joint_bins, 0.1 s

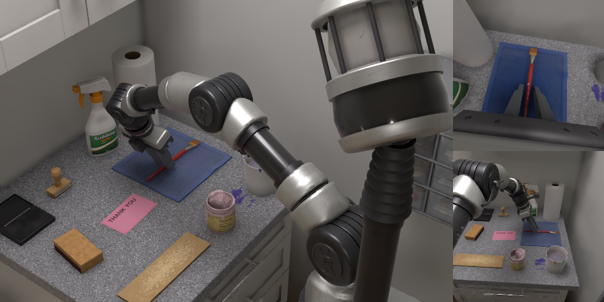R joints 11 62 2 60 -32 58 -83, 660 -231 934, 0 -42 -91, -100 0 0, 28. Torso joints 263. Camera -378 891 2149, 47 -63 -61, -81 -59 -1

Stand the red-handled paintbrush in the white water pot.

128 129 128 128 128 128 128 56 128
